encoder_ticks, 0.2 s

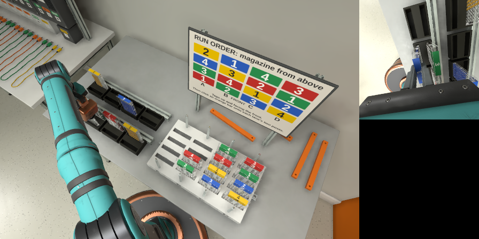R joints -67 -4 104 0 80 154, 273 511 139, 0 0 -100, 100 7 0, 13. Base. Camera 154 -116 905, 37 31 -88, 59 -81 -3
1280,2002,3233,2046,2956,3795,13,0,0,2048

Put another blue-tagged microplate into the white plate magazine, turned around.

1285,1991,3168,2048,3027,3773,0,0,0,2048
